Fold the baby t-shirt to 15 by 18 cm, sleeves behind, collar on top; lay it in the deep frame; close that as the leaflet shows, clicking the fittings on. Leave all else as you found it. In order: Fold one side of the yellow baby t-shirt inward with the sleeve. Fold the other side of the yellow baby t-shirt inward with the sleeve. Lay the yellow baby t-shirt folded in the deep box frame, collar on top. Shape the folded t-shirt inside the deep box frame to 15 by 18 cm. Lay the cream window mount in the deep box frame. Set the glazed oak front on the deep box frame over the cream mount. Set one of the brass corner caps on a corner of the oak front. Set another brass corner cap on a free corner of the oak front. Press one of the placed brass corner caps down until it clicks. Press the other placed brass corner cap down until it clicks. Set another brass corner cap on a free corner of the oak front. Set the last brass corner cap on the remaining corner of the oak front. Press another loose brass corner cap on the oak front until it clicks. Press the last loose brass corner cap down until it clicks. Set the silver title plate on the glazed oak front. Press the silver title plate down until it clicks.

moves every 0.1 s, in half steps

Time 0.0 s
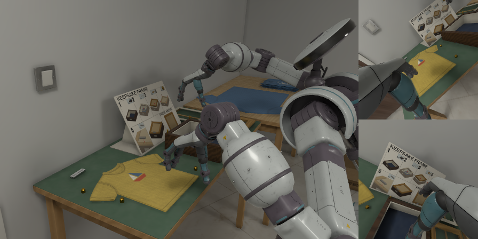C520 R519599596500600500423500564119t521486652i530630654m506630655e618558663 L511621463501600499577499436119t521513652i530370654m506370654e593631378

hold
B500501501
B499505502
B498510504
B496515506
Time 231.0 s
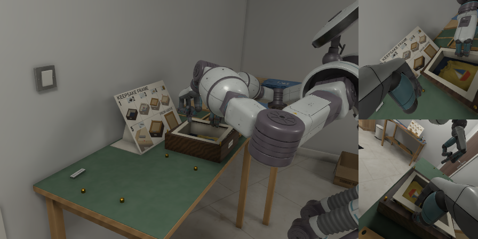C520 R554632611498600501454500411020t521536654i529576655m506576655e655619683 L514607549500600500559500419000t530445600i526441653m509445593e561570418

Rt500499500i500501500m500501500
Ri500501500m500501500
Rt500496500i500504500m500504500
Rt500493499i500509499m500509499
Rt500493499i500509499m500510499
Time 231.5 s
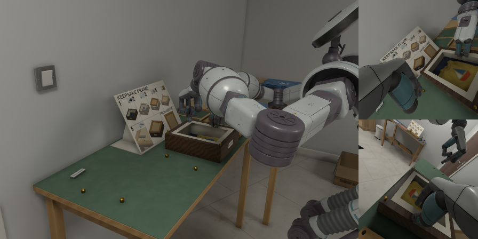C520 R554632611498600501454500411027t521532653i529580655m506580655e655619683 L514607549500600500559500419000t530445600i526441653m509445593e561570418

Rt500496500
Rt500500501m500503500
Rt500501500
hold
hold
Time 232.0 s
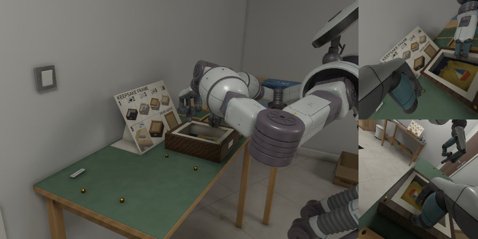C520 R554632611498600501454500411037t521529653i529586654m506587655e655619683 L514607549500600500559500419000t530445600i526441653m509445593e561570418

R501470509496500498500t500497500i500503500m500503500
R504446519493502497500t500494500i500507500m500506500
R510448535493502497500t500491500i500510500m500509500
R519476545494502499500
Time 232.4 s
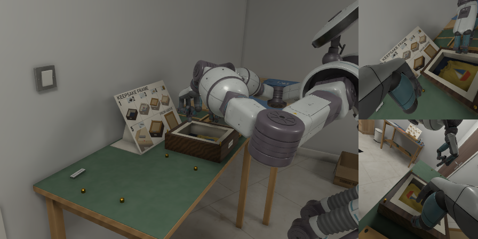C520 R555624614499600498453498412048t521524653i529592654m506592655e656616685 L514607549500600500559500419000t530445600i526441653m509445593e561570418

R527490562494502502500
R533494575495502503500
R539496583495500503500
R541496586497500502500
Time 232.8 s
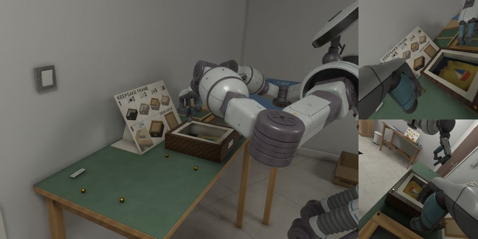C520 R561622628496600494453493412056t521520653i529597654m506596655e667617690 L514607549500600500559500419000t530445600i526441653m509445593e561570418

R542498588496500501500
R541498589496502501500e567490526
R538500586496502501500
R538502581497502502500
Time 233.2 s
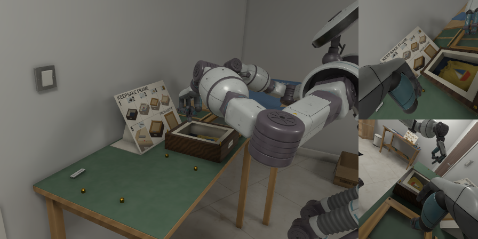C520 R568622643495600491452490413056t521520653i529597654m506596655e681616695 L514607549500600500559500419000t530445600i526441653m509445593e561570418

R535506578496500501500
R535508578496502501500
R534512579496502501500
R535518578497502502500
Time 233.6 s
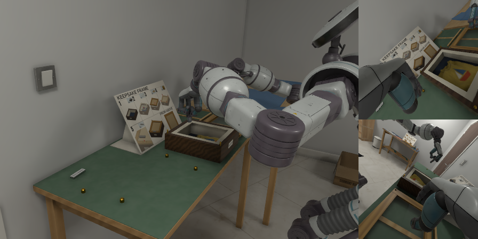C520 R576623661493599488451486414056t521520653i529597654m506596655e692616697 L514607549500600500559500419000t530445600i526441653m509445593e561570418

R535520578497502502500e550494509
R536524575
R533524575497502500500
R531528569496502501500
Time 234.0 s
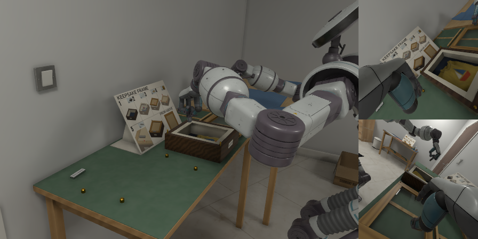C520 R584628677492599485450483415056t521520653i529597654m506596655e701615699 L515607549500600500559500419000t530445600i526441653m509445593e561570418

R529532565
R528538561498500501500
R525548556
R522558545
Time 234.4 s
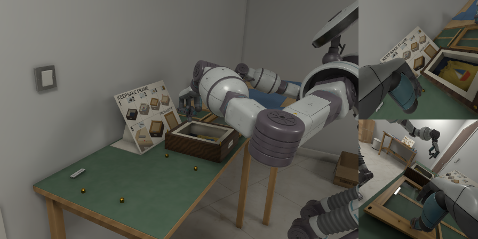C520 R589635689491598483450481415056t521520653i529597654m506596655e707617698 L515607549500600500559500419000t530445600i526441653m509445593e561570418

R514542530
hold
hold
hold
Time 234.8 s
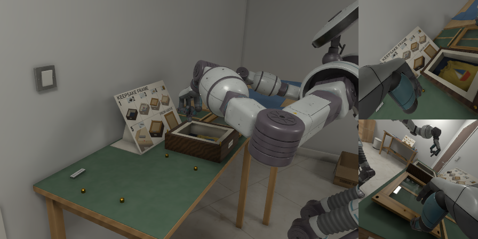C520 R591641693491598483450481415056t521520653i529597654m506596655e709618698 L514607549500600500559500419000t530445600i526441653m509445593e561570418

hold
R505512497
R511524495e519500499
R514532492502500499500e523502498
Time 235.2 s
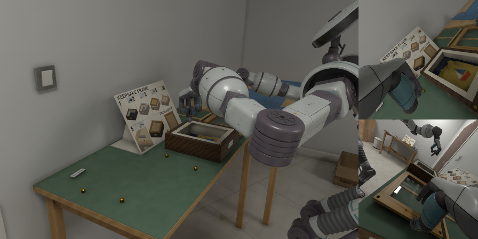C520 R592643692491598483450481415056t521520653i529597654m506596655e710618697 L514607549500600500559500419000t530445600i526441653m509445593e561570418

R514526495
R508518494
hold
hold
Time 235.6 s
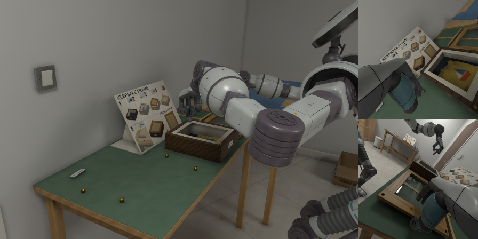C520 R594647691492598484450482415056t521520653i529597654m506596655e713619697 L515607549500600500559500419000t530445600i526441653m509445593e561570418

hold
R500502500
R500504500
R500506500
R500508500
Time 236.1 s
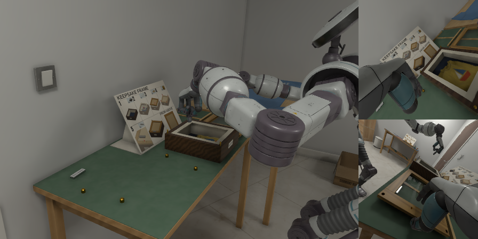C520 R594647691492598484450482415056t521520653i529597654m506596655e713619697 L514607549500600500559500419000t530445600i526441653m509445593e561570418

R500508500
R500508500
R500506500
R500508500
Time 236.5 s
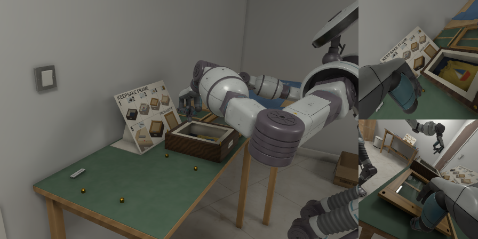C520 R594649691492598484450482415056t521520653i529597654m506596655e713620697 L514607549500600500559500419000t530445600i526441653m509445593e561570418

R500508500
R500508500
R500508500
R500508500
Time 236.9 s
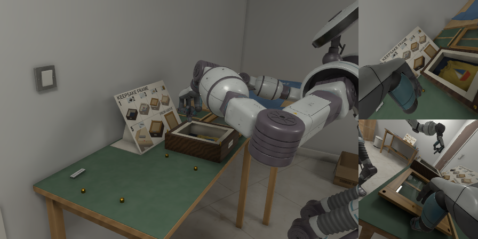C520 R594650691491598484450482415056t521520653i529597654m506596654e713620696 L515607549500600500559500419000t530445600i526441653m509445593e561570418

R500500500
hold
hold
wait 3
Rt500503500i500498500m500498500
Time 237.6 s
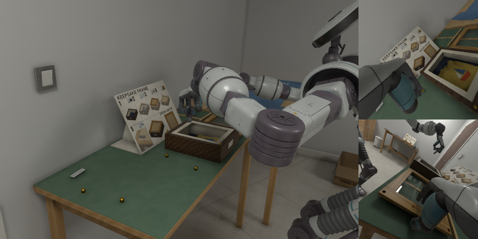C520 R594650691491598484450482415056t521520653i529597654m506596654e713620696 L514607549500600500559500419000t530445600i526441653m509445593e561570418

Rt500506500i500495500m500495500
hold
Rt500504500i500495500m500495500
Rt500503500i500495500m500495500
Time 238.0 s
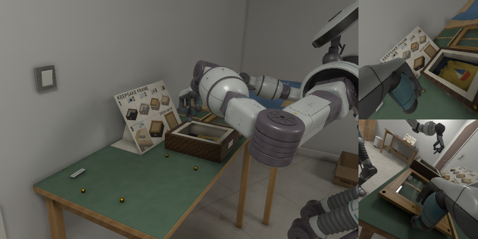C520 R594650691491598484450482415046t521526653i529592654m506593654e713620696 L514607549500600500559500419000t530445600i526441653m509445593e561570418

R500502500502502499500t500503500m500495500
Rt500503500i500495500m500495500
Rt500499500i500496500m500495500
Ri500496500m500495500
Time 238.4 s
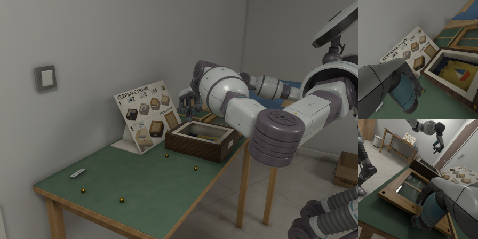C520 R594649691491598485450482416040t521527653i529586654m506589655e713620696 L515607549500600500559500419000t530445600i526441653m509445593e561570418

Ri500495500m500494500
Rt500499500m500494500
Ri500495500m500494500
Ri500495500m500494499
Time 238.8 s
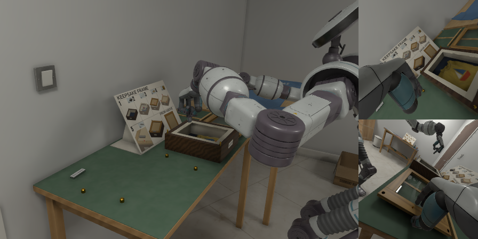C520 R594649691491598484450482416037t521525653i529581655m506585655e713620696 L515607548500600500559500419000t530445600i526441653m509445593e561570418

Ri500495500m500494499
Ri500495500m500494499
Ri501493500m500495500
Ri501492499m500496500
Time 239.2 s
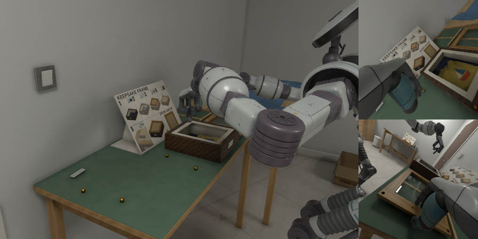C520 R594649691491598484449482416033t521525653i530579656m506579654e713620697 L515607548500600500559500419000t530445600i526441653m509445593e561570418

Ri500491499m500499500
Rt500503500i500495499
Rt502521496i499485495m500494498
R502508503t503537489i499475489m500489495
Rt505545483i499467485m501485493
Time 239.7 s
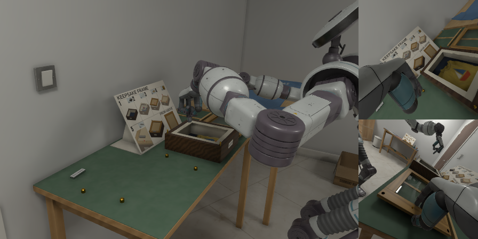C520 R594649691491598484449482416028t521528653i529577655m506577654e713620697 L515607549500600500559500419000t530445600i526441653m509445593e561570418

Rt505544484
Rt505544484i500467486m501484494
Ri499467485
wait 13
R501502502
R501498502
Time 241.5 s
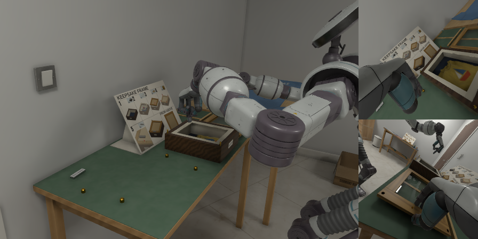C520 R594649691491598485449482416027t521529653i530576655m506576654e713620697 L515607548500600500559500419000t530445600i526441653m509445593e561570418

R501492502
R501488502
R500488500i499475488m500488494
R500486500
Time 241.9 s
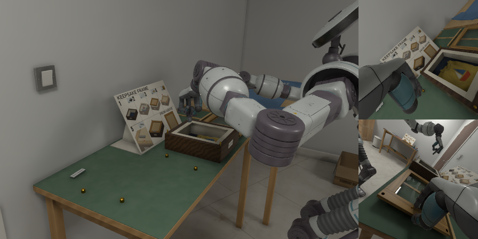C520 R594647692491598484449482416021t521530653i530570654m506574654e713619697 L515607549500600500559500419000t530445600i526441653m509445593e561570418

R500484500
R500486500
hold
R500496500i500473487m501486493
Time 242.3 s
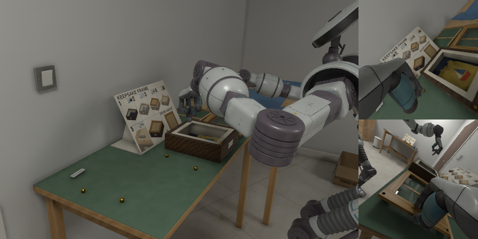C520 R594645691492598484450482416021t520532652i529571654m505576654e713618697 L514607549500600500559500419000t530445600i526441653m509445593e561570418

R500498500503500500500
hold
hold
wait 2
R500502500
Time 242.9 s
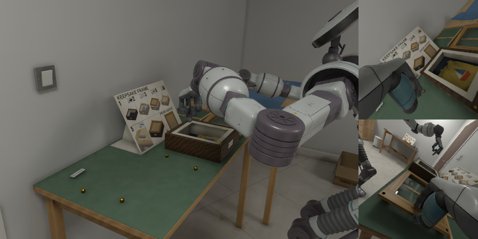C520 R594644692491598485450482415021t520532652i529571654m505575654e713618697 L514607549500600500559500419000t530445600i526441653m509445593e561570418

R500506500
R500508500
R500508500
R499508498
